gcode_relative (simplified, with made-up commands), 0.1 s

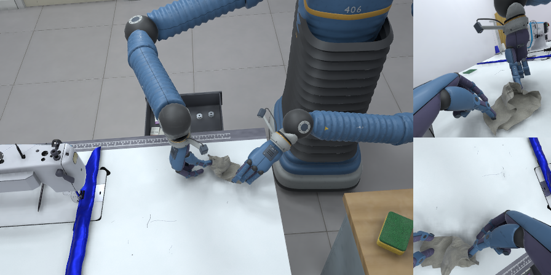R 658 -514 136, -30 57 -76, 39 -66 -65, 11, tips 16 22 145, 15 61 142, 6 34 78, -9 31 71. L 690 -413 130, 6 -58 -81, -85 40 -35, 9, tips 15 -23 145, 15 -61 142, 6 -33 80, -9 -31 70. Camera 1383 -429 1148, -64 -6 -77, -3 100 -5

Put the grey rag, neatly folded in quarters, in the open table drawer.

T1 G91 G1 X1.5 Y-3.3 Z5.6 A-1.5 B-2.3 C1.5 S10.9
T2 G91 G1 X0.0 Y0.0 Z0.0 A0.0 B0.0 C0.0 S18.0
T2 M100 (thumb) 0.0 0.0 -1.0
